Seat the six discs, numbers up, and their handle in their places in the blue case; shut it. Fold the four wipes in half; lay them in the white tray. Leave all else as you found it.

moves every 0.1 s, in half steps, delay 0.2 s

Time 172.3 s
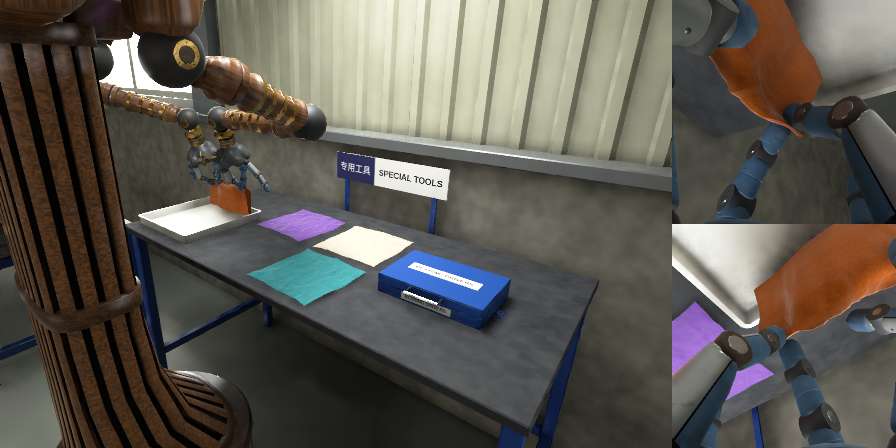C521 R408611643514594532538465586000t500489682i615500677m500507683r384500677e481540556 L371615676516593532457536417000t500513678i628500672m500495673r384500677e261515642

R486512480 L487512482500506500500
R485518476 L484516479500506500500
R481524473 L483520477498508501500
R479526472 L484522474498508501500
R479526472e489514501 L482524475498506501500
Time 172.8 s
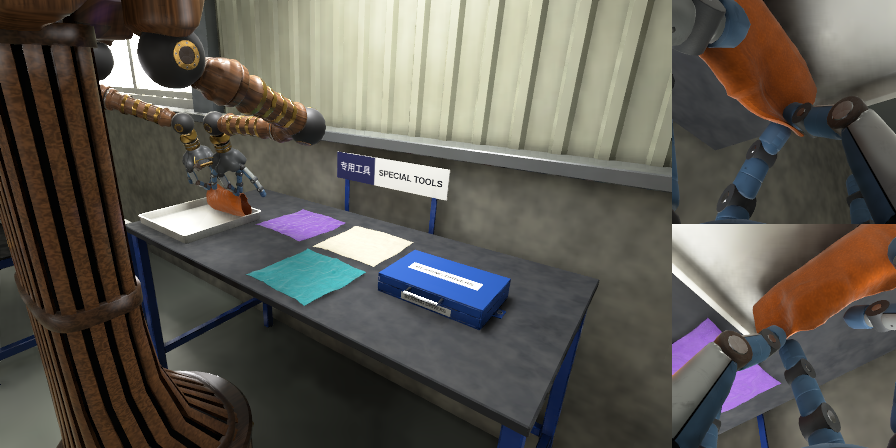C521 R405614639514594531538466586000t500489682i615500677m500507683r384500677e480542555 L368619672518593531452536420000t500513678i628500672m500495673r384500677e258516639

R480528472 L482526475
R480532472 L482526475e493512490
R480532470 L481526473
R480532470 L479526474
R479530472 L482526475
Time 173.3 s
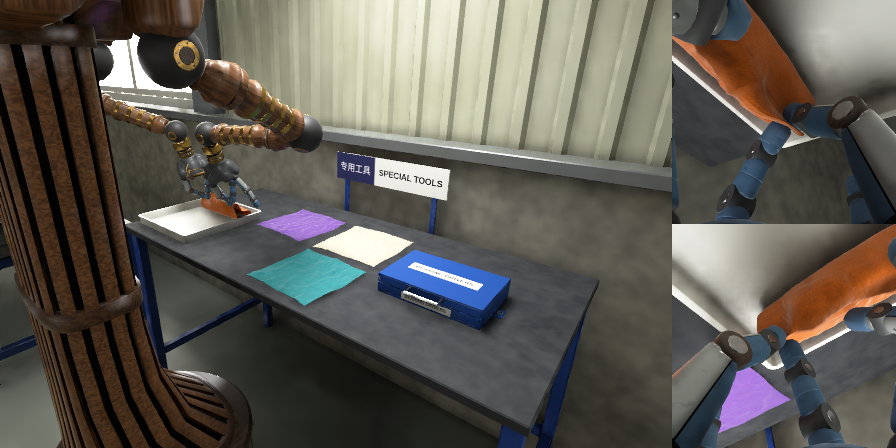C521 R399623631514594531538466586000t500489682i615500677m500507683r384500677e478548554 L363627665519594528448534422000t500513678i628500672m500495673r384500677e254519635

R480528476 L485524476
R482528475e488512499 L484522479
R484526474 L484520479
R486520478 L486516480
R486516480 L489512481
